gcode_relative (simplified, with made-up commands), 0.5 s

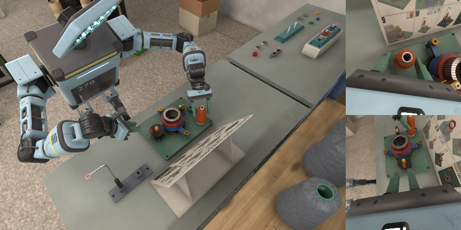R 543 -24 1043, 0 71 -71, 100 0 -1, 23. L 622 297 935, 54 -32 -78, -51 -86 0, 62. Base. Camera 1043 -213 1750, -49 38 -78, 66 75 -4

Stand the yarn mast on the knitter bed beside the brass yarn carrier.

T1 G91 G1 X-2.0 Y-27.7 Z12.0 A-0.2 B0.2 C-12.2 S22.6
T2 G91 G1 X-36.5 Y10.7 Z51.5 A-0.4 B-0.6 C-1.0 S59.4
